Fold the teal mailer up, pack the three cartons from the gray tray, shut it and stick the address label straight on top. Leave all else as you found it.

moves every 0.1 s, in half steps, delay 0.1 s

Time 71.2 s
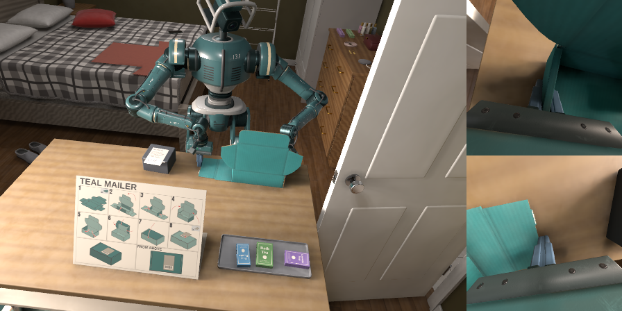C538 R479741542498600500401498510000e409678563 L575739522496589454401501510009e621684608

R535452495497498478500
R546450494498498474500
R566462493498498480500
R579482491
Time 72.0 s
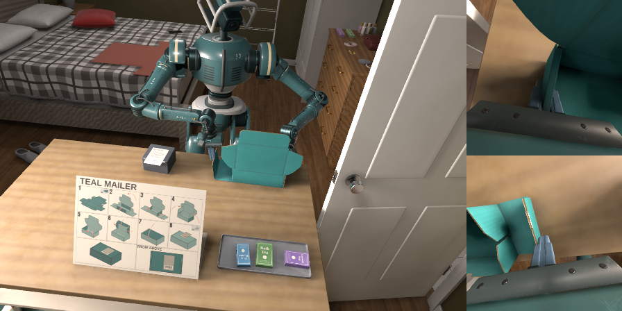C538 R495730541513599498401513510000e415676559 L575739522496589454401501510009e621683608

hold
hold
R499502497500500500540
R499496497500500500540
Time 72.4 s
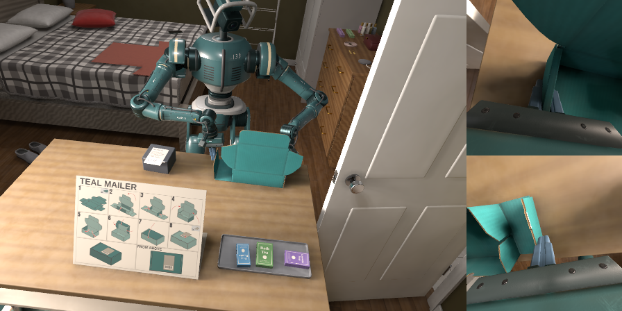C538 R495730541514599498402514510000e415677559 L575739522496589454401501510009e621683608

R512482496500500494540
R532468494499500489540
R549466491500500487533e522490486
R562472491500500487500e530494485
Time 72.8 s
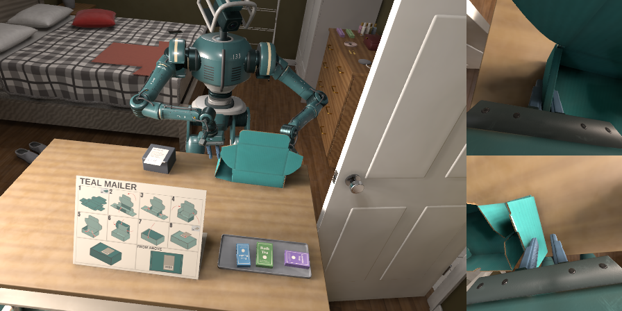C538 R498726541518598498402518510030e415676559 L575739522496589454401501510009e621683608

R571486490498500487500e541502486
R575500490498500487500
R571512490499500491500
R565518490
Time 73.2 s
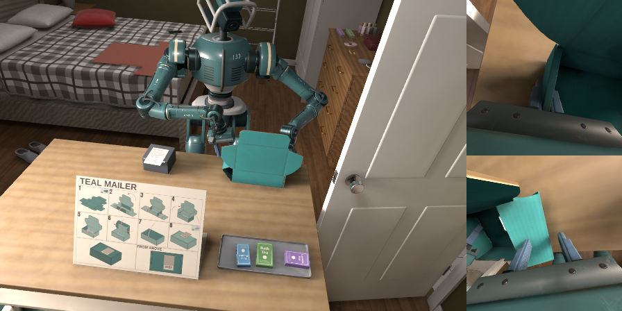C538 R511722539527596496404527510053e423676556 L575739522496589454401501510009e621684608

R554524489495500509500
R542528487489502520500
R525528483481504525500
R511526480478506526500
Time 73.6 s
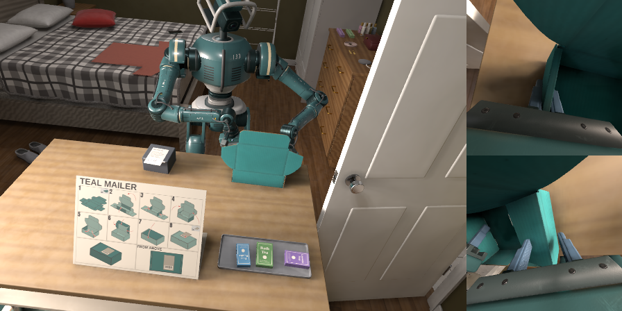C538 R523726538523597492403523509053e437677554 L575739522496589454401501510009e621684608

R504524482476504528500
R501518484478502526500
R500514487482502521500
R499510489489502515500
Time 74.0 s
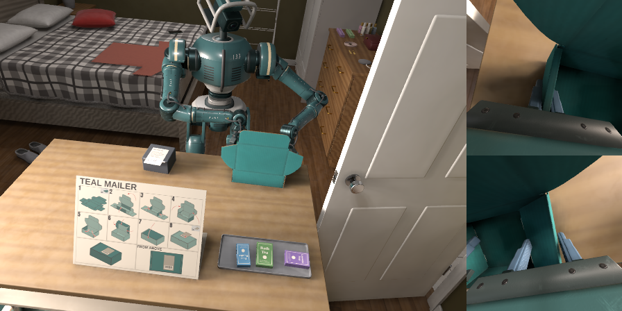C538 R524730534502597474401504510054e449674553 L575739522496589454401501510009e621684607

hold
hold
hold
R486512491487500502490
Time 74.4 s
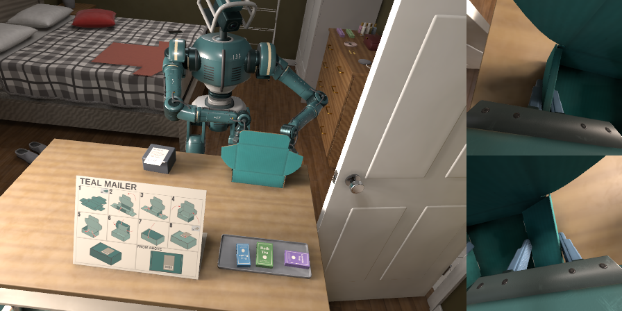C538 R524731534497596471401500510054e451674553 L575739522496589454401501510009e621684608

R475522485473500504490e482498498
R473526487473500504490
R479522489480500504463
R486520491489500502500
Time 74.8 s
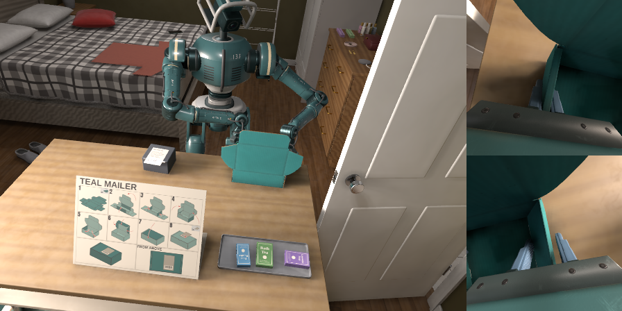C538 R520734532496591458401501510044e448674553 L575739522496589454401501510009e621683608

R490518492
R490512492
hold
hold
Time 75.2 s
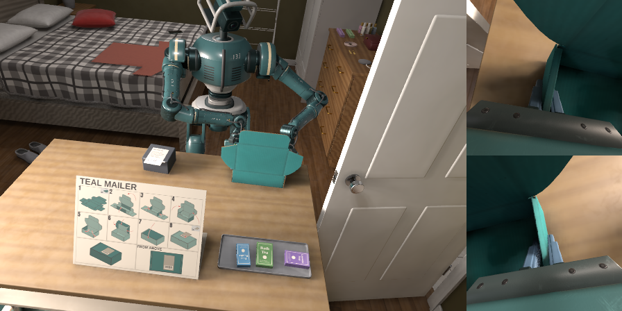C538 R519736532496588453400501510011e447675553 L575739522496589454400501510009e620684607

hold
R497508495
R499514496
R499522496
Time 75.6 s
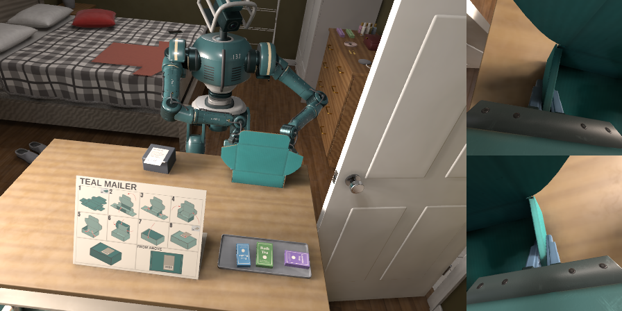C538 R519736532496588453401501510009e447675553 L575739522496589454400501510009e620684607

R502530494
R502538494
R503540497
R503540497
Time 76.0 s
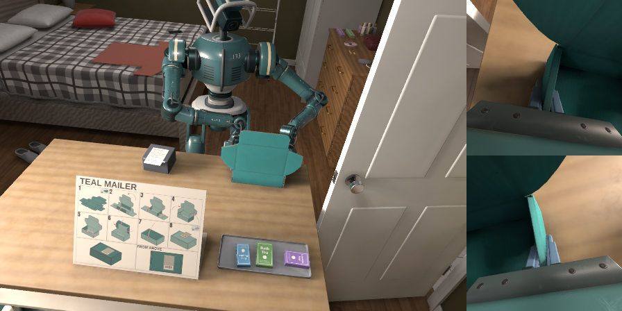C538 R519738531495588452401500510009e448676554 L575739522496589454400501510009e620684607

R503544499
R503546497
R503546497
hold
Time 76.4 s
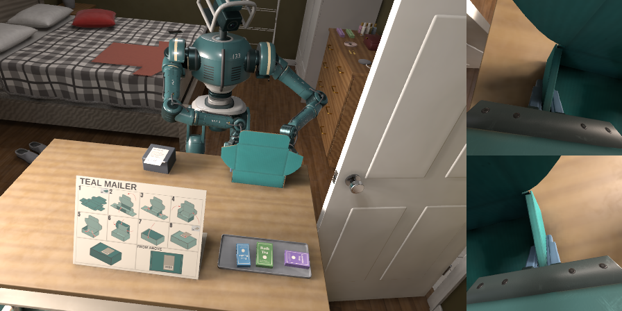C538 R519740531495588453401500511010e448677554 L575739522496589454400501510009e620684607

hold
hold
R504536495 L498526499
R504528495 L498518499
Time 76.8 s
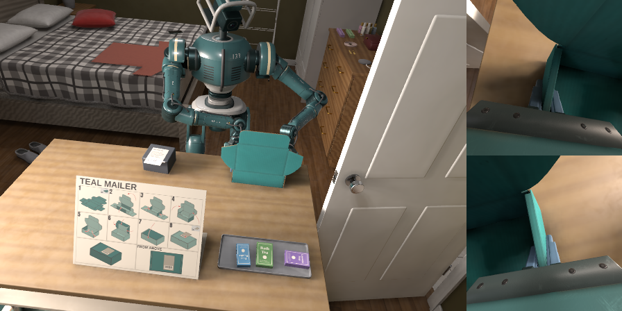C538 R519740532495589454401500511009e448677554 L575739522496589454400501510009e620684607

R504514495 L500502500
R504496495e499490496 L503482499
R504472495 L506456500
R506452496496500501500 L514440503496496501500
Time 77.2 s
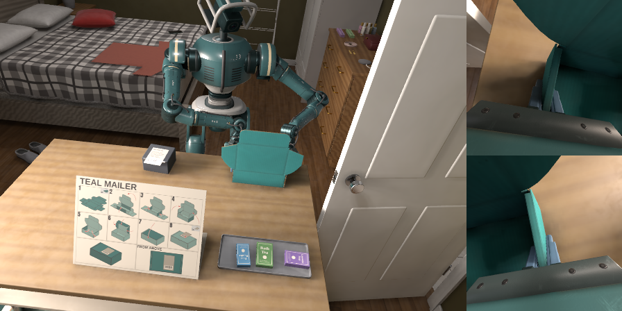C538 R520739531496589454400500510009e448677554 L575737522496589455400501509010e621683608

R525454496497494501500 L539454517497490501500
R551468492499486502500 L567478527499482504500
R573486491499482502500 L585494535501478503500
R584496490499480502500e567486508 L592500535502478501500
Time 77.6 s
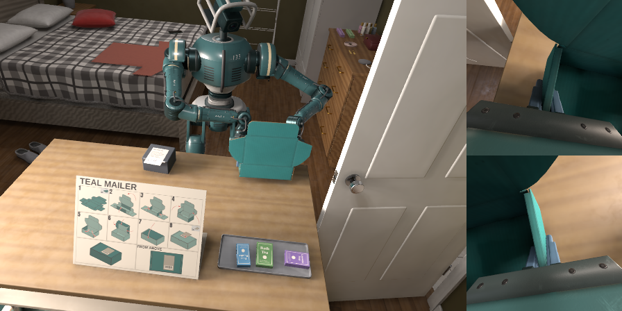C538 R527730530500588453400500502009e451672553 L584729526499588453400500501009e626677612

R585500491499478502500 L589502536500478500500
R581500491500480500500 L581502534500478500500
R563502494500484500500 L563502527503484499500
R542500495500490500500 L541502516503490499500
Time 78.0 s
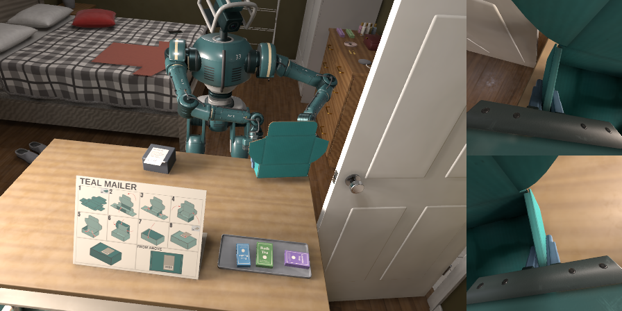C538 R545730529506588454401500486009e465671555 L601729533506588453401499486009e631666623

R520500498 L520502509
R508500501
hold
L502502501
hold
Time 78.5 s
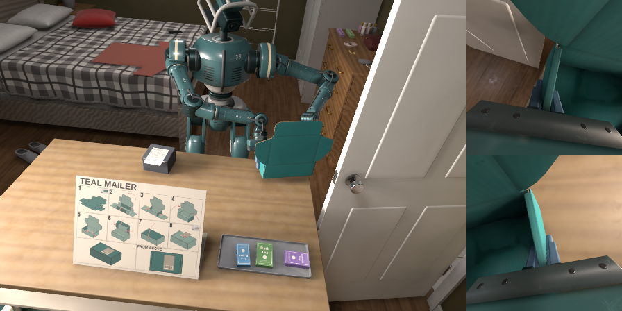C538 R548730528508589454401500483009e470670557 L605729534508588454401500483009e632663625

hold
B499501498
B499502491
R500500500498500499500 L500500500500498500500 B498505482
B498509471
B497512462
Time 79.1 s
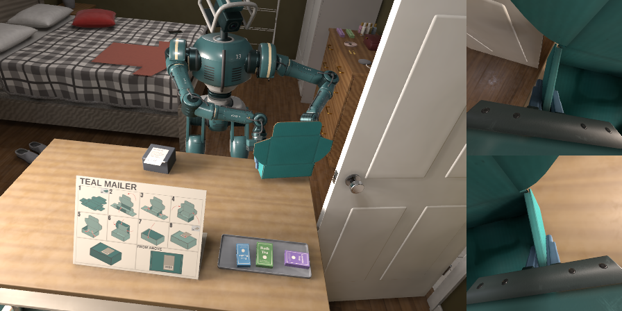C538 R546730527506588454401500486009e468670559 L602729531506588453401500486009e633663620

L502502501 B496514453
B495516445
B495519437
R500500500 B495521431
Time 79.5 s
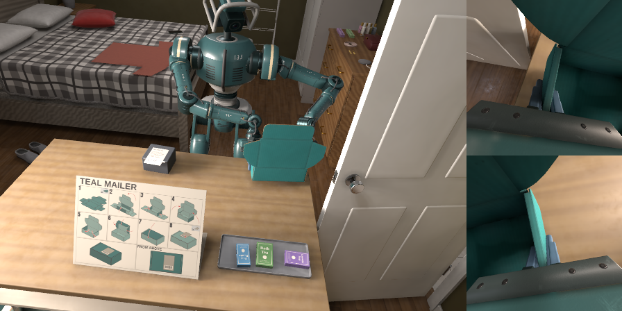C538 R537730524501588453400500498009e463671564 L593729521500588453400500498009e635663607

B495523426
B494524421
B494524418
B494525417
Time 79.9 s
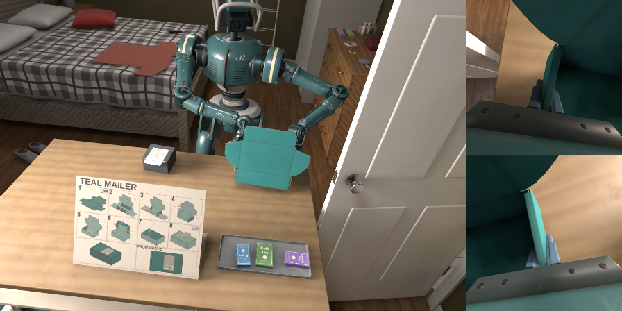C538 R520730521491588454402500520009e457671576 L575729506490588454402499519009e634663581

B494525416
B494525416
B494525418
B494524421
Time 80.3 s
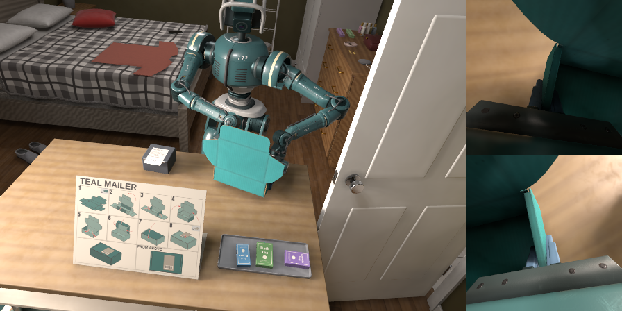C538 R499730523478588458411500546009e453671595 L547729494478588458411500545009e622663546

B494523425
B495521431
B495519437
B496516445
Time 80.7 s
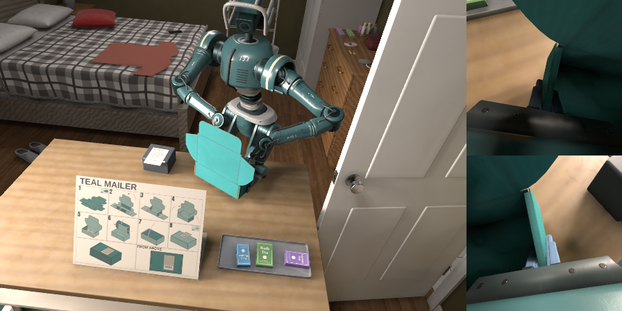C538 R484730527471588463421500562009e453671605 L526729489471588463421500561009e613663530

B496514452
B497511461
B497509470
B498506481
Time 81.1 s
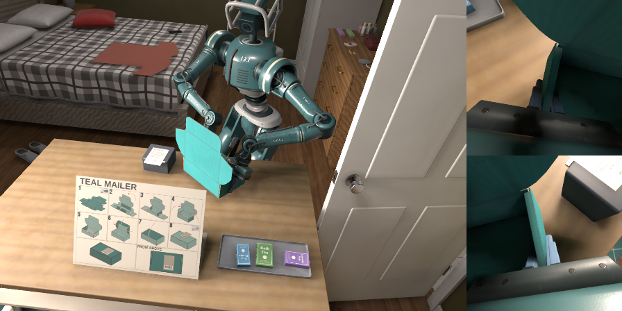C538 R473730533466588468432500573009e454671615 L509730489465588468432499573009e600663515

B499503491
hold
hold
R497506501 L497508501500500500500
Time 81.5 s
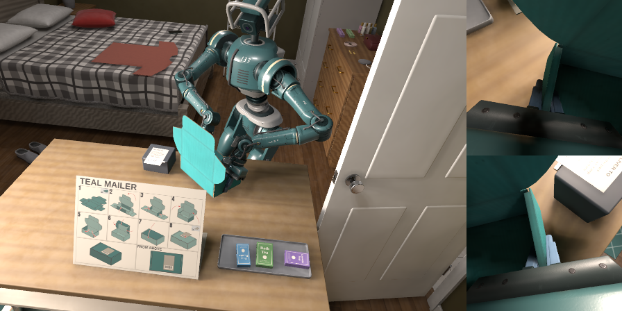C538 R472730534465588469434500575009e455671616 L506730489465588469433499575009e598663513

R494516500 L496518501
R489532501 L489532502
R485542501 L486542504
R487540502 L489540502
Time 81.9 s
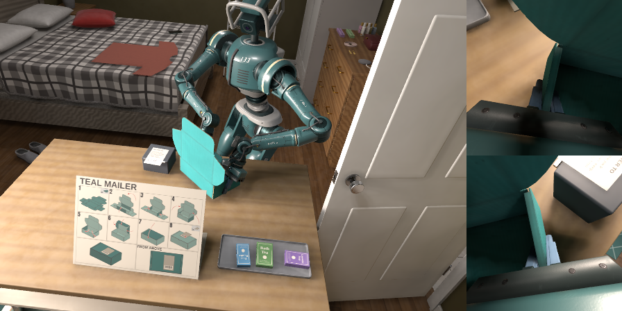C538 R471733534465588469433500575009e455672616 L505733489464588469433499575009e597666513

R494530500 L495530503
R498518499 L500518500
R500512500 L502516501
hold
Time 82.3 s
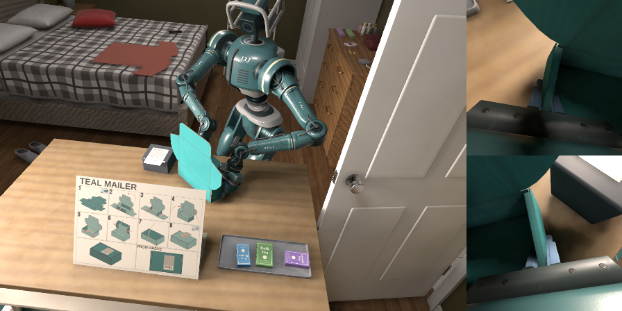C538 R469739534465588469433500575009e456675617 L503738489465588469433500574009e595670514

hold
hold
R500508500499500504519 L502510501499500502540
L502508501499500502540
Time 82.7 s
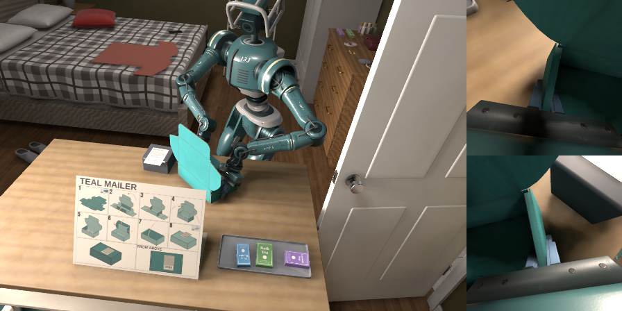C538 R469739534466589470433500575009e456675617 L503739489466589469433500575009e594670514

R500504500 L502504501499500504540
R502496501 L502496501499500504540
R501474503 L502470501499500502540
R503448503500500500500e484470499 L500442500500500500500
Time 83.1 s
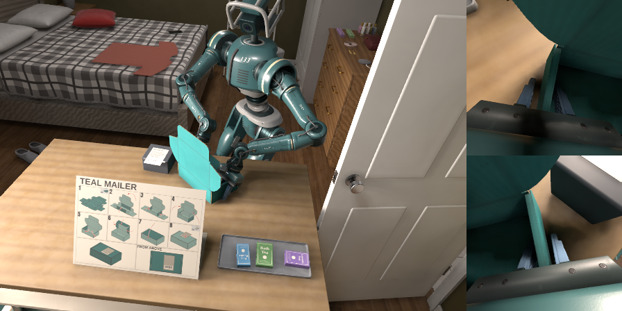C538 R469739534466589469433500575028e456675617 L504739490465589470433499574039e595670514

R504422506504500495500 L501416503504500493500
R508412509510498489500 L509410505511500487500
R506418513514488484500 L528418491511494485500
R501436515515472482500 L551436475508484488500
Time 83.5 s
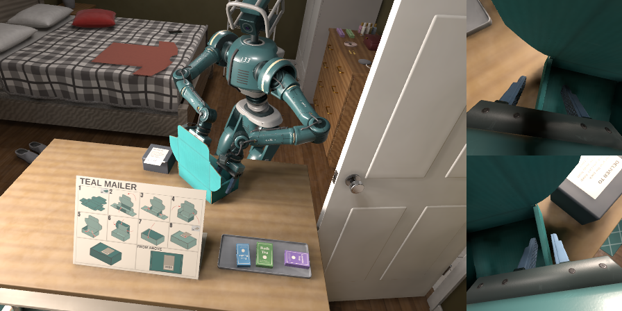C538 R470725535469591472433500574028e452668617 L505724490470591473433500574070e596664512

R492462518506450487500 L570462456498476499500
R483484520496436494500 L579482440489470509500
R478494520487428500500e443500563 L582492426483468513500
R478496520485426501500e445498568 L579496417483466513500
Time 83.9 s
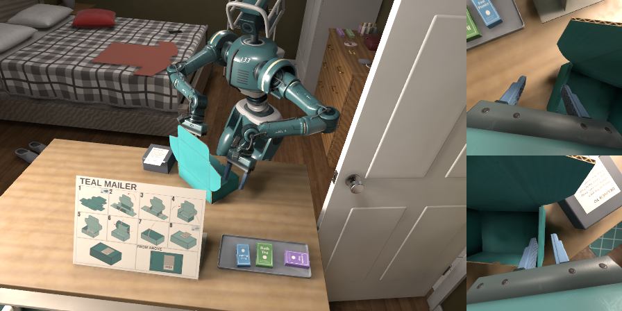C538 R469716539486594469413503549028e443665624 L518714482476592468422501563070e604651514

R478498520485426501500 L572504406484466509500
R480498523487426500500 L560512396489468507500
R480498523487426502500 L546518389492470504500
R482496523487426502500 L535522385497472501500
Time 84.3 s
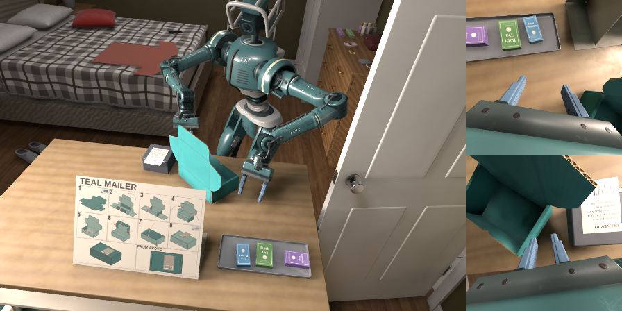C538 R464715544506590457400506498028e433665637 L533715463478586453409500543070e608641518

R481496525487426502500 L526524384498474499500
R479496525487430502500 L524526384498474499500
R485498520489444501500 L524526386498474499500
R491500514494462500500 L522526391500476500500
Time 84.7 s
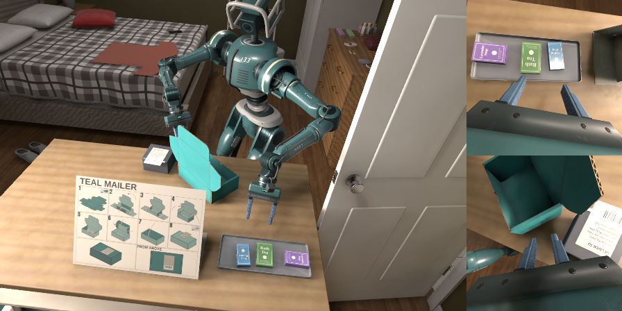C538 R460714549528586457415502448028e430668646 L539720438487585448403500524070e602655514

R496500507496480501500 L516522415500480500500e432552483
L510514444500486500500
L503504473
L499502491
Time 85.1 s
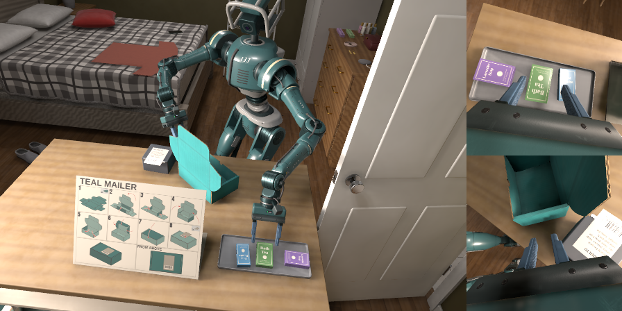C538 R459714551535584460425500434028e430669647 L544724420495585448400500509070e589666510

hold
hold
hold
L499500502
R502500501
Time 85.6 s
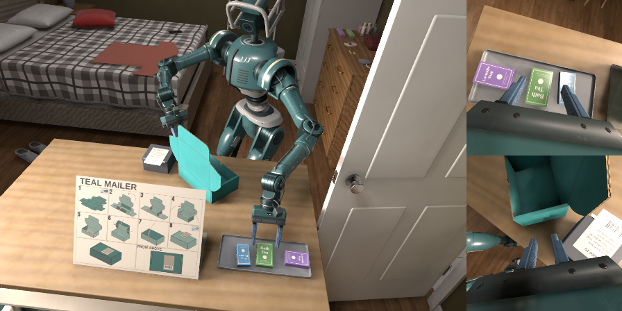C538 R459714551535585460425500434028e430669647 L543724419495585447400500509070e588667510

R501498503
hold
hold
hold
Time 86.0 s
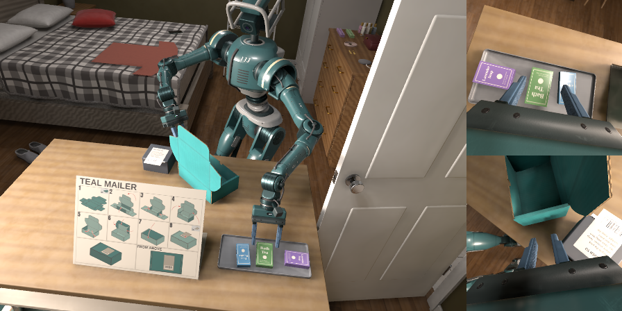C538 R459714551535585460425500434028e429669648 L543724419495585447400500509070e588667510

L504518506504500499503
L509540511509500499500
L510560514509500499500
L509566511507502498500
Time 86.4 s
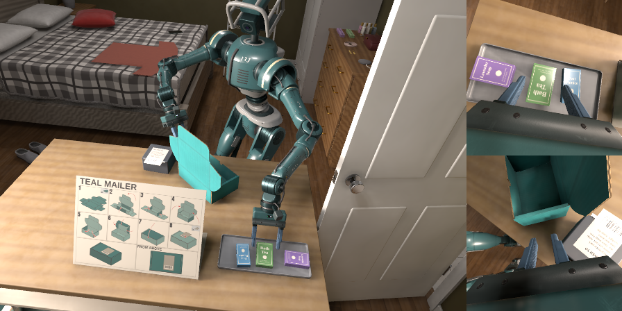C538 R459714551535585460425500434028e429669648 L545729421496587451400500509073e587668510

L504552508504502499500
L501530503
hold
hold
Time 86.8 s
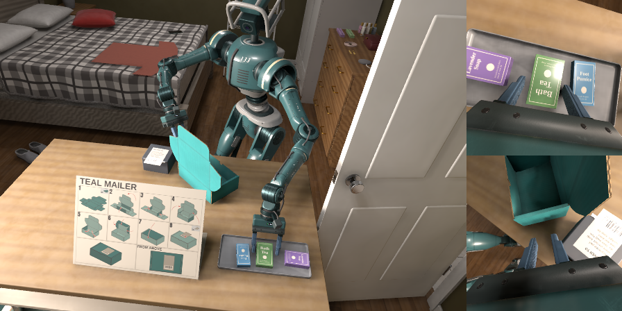C538 R459714551535585460425500434028e429669648 L545739422495588453400500510073e585672511

hold
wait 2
L500496500
hold
hold
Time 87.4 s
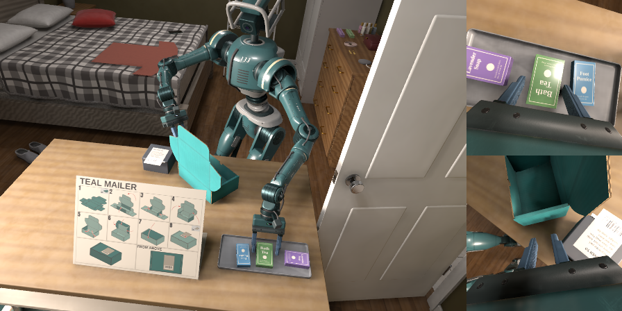C538 R459714551535585460425500434028e429669648 L545738422496588453400500510073e585672511

hold
L498502499500500500497
L498504499
hold
L500500500500500500497
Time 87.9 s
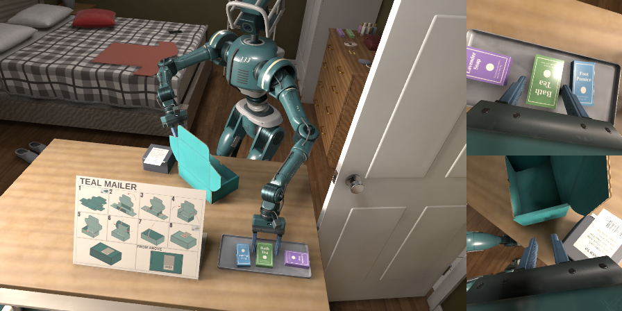C538 R459714551535585460425500434028e429669648 L545738422495588453400500510070e585672511

L500500500
L500500500500500500497
hold
L500500500500500500497
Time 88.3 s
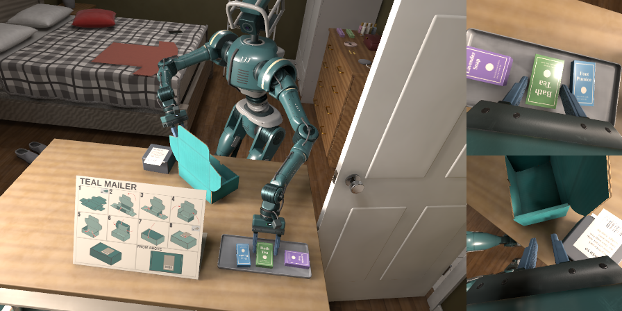C538 R459714551535585460425500434028e429669648 L545739422496588453400500510064e585672511

hold
L500500500500500500497
hold
L500500500500500500497
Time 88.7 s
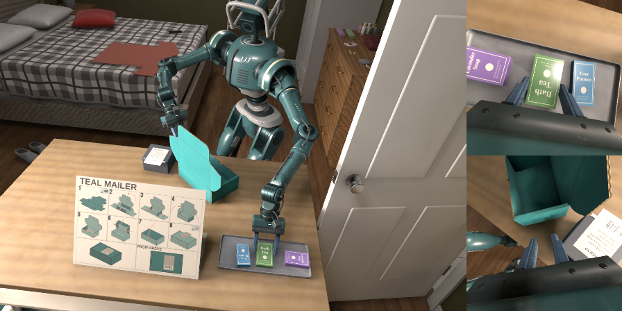C538 R459714551535585460425500434028e429669648 L545739422495588453400500510058e585672511

hold
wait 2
L500486500
L500470500
L497444508500502500500
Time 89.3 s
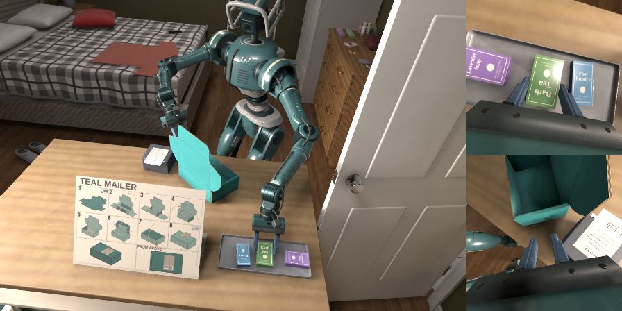C538 R459714551535585460425500434028e429669648 L545737422496588453400500510057e585672511

L492430523500506500500
L488436553500514500500
L480454584500524500500
L476468604502530501500
